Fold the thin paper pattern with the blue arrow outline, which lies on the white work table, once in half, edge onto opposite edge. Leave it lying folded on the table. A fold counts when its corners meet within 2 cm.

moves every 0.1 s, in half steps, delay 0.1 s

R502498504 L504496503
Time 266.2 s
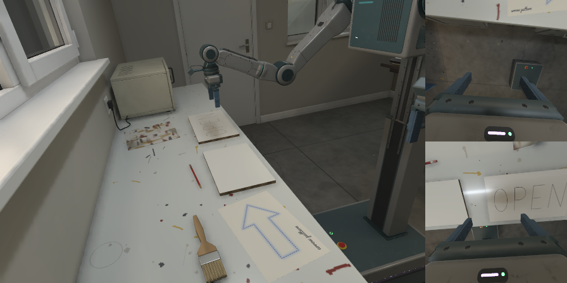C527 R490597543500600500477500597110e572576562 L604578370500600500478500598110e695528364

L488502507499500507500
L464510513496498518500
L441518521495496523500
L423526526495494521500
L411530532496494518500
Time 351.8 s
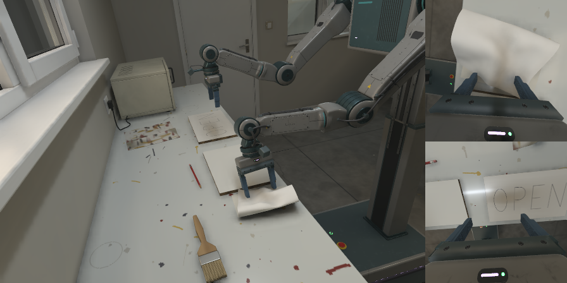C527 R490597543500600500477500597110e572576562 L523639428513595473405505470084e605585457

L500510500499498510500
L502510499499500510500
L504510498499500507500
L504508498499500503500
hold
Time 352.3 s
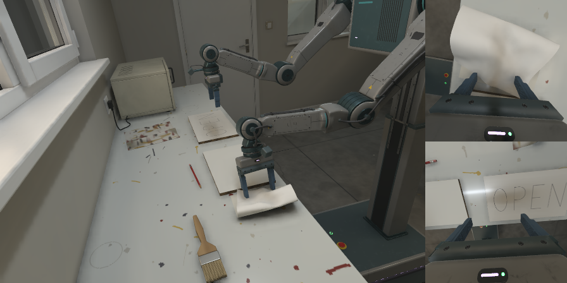C527 R490597543500600500477500597110e572576562 L522639428508596472405499469084e607587458

hold
L504508498500500500500
L502510499499500498503
hold
L499510498500502500507
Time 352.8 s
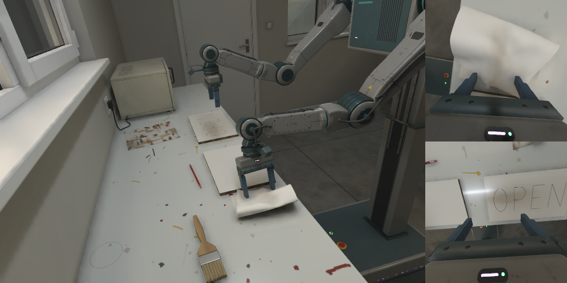C527 R490597543500600500477500597110e572576562 L522639428509596472405500469084e607587458

L499510498
L499510498500502500504
L496510497
L496510497
hold
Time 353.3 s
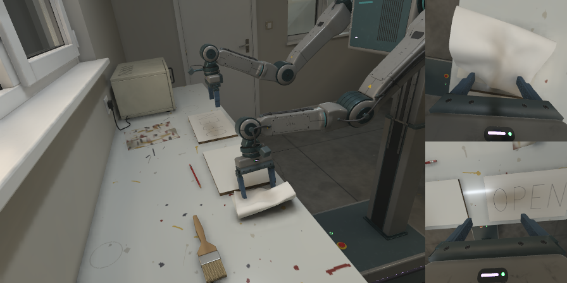C527 R490597543500600500477500597110e572576562 L522639428509595471405499469094e606586458

hold
hold
hold
L499510498503502501505
L496510497503502501509
L495510496
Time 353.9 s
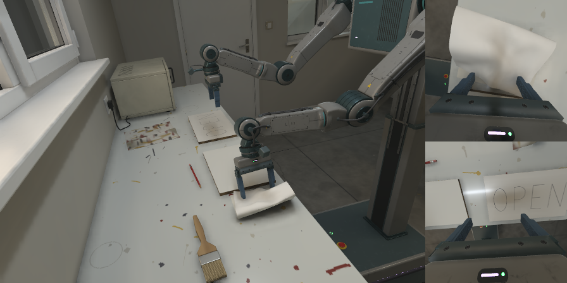C527 R490597543500600500477500597110e572576562 L521639428509595472405499470094e606585458

L495510496
hold
hold
L501510497
hold
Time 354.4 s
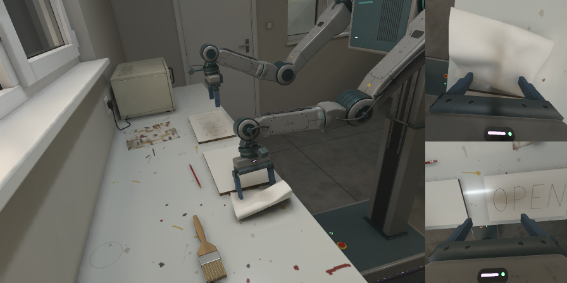C527 R490597543500600500477500597110e572576562 L520639427508596472405500470103e605584457

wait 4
L509510500
L516510500
L526510502
L534510504
L539510504
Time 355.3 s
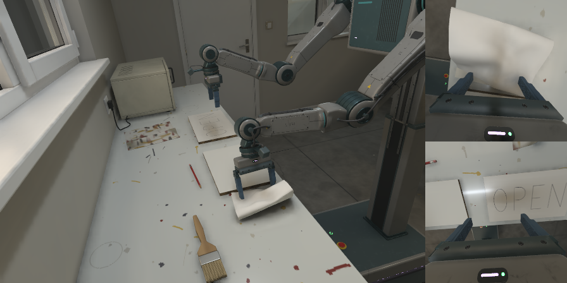C527 R490597543500600500477500597110e572576562 L521639428508596472405499470103e606586458

L539510504
L533510502
L526508502499500498495
L517504502502500495500
L510500501503500489490
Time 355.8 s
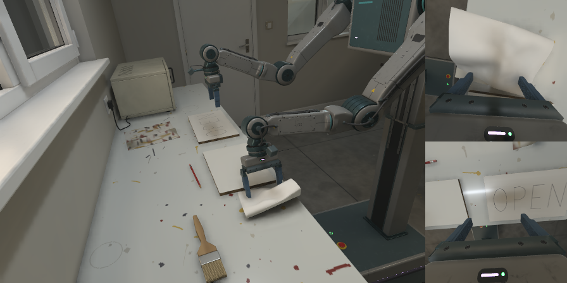C527 R490597543500600500477500597110e572576562 L527639428508596472405500470103e611591459

L502498499505500484490
L495496496506500481490
L487496493503502480490
L484498491501502481490
L479500491498504480500
